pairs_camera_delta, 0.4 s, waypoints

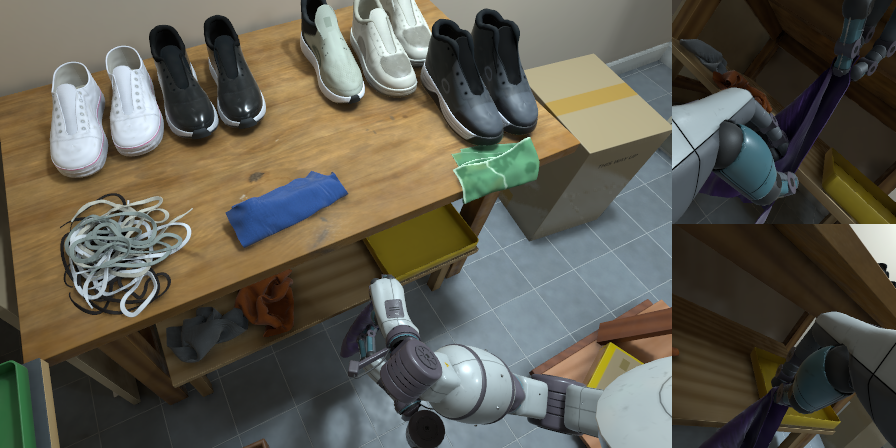R 95 168 1029, -4 11 99, -5 -99 11, 0, tips 21 50 154, 31 65 156, 6 63 154. L 125 269 1157, 14 -68 72, 95 29 8, 24, tips 21 -36 153, 30 -80 155, 6 -80 154. Base. Camera 1495, 1 -56 -83

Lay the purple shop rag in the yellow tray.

R: position x=+0 y=+0 z=+0 thumb thumb_x=+3 thumb_y=+18 thumb_z=-6 index index_x=-2 index_y=-14 index_z=-5 middle middle_x=+1 middle_y=-4 middle_z=-2 | L: position x=-5 y=-3 z=+1 grip=-14 thumb thumb_x=+0 thumb_y=-7 thumb_z=+0 index index_x=+0 index_y=+9 index_z=+0 middle middle_x=+0 middle_y=+9 middle_z=+0 | base forward=+0 left=+0 turn_left=+0.0
